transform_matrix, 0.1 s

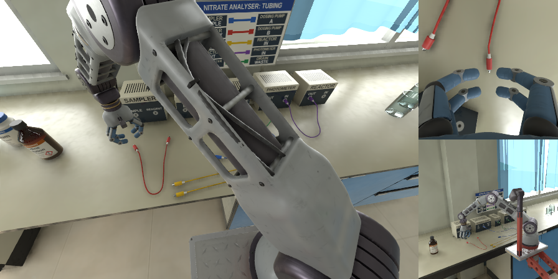R 783 431 55, -5 -3 -100, -50 86 0, 26, tips 18 -21 130, 18 21 131, -18 21 130, -18 -21 131. Base. Head -9 49. Camera 304 178 538, 65 -10 -75, -15 -99 0
matrix: -0.863 -0.502 -0.054 0.783 -0.501 0.865 -0.032 0.431 0.063 -0.001 -0.998 0.055; gripper: 0.026; thumb: 0.018 -0.021 0.130; index: 0.018 0.021 0.131; middle: -0.018 0.021 0.130; ring: -0.018 -0.021 0.131
base: 0.000 0.000 0.000
head: -0.151 0.850

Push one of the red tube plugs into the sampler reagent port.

matrix: -0.863 -0.502 -0.050 0.779 -0.501 0.865 -0.038 0.430 0.062 -0.007 -0.998 0.052; gripper: 0.025; thumb: 0.018 -0.020 0.130; index: 0.018 0.020 0.131; middle: -0.018 0.020 0.130; ring: -0.018 -0.020 0.131
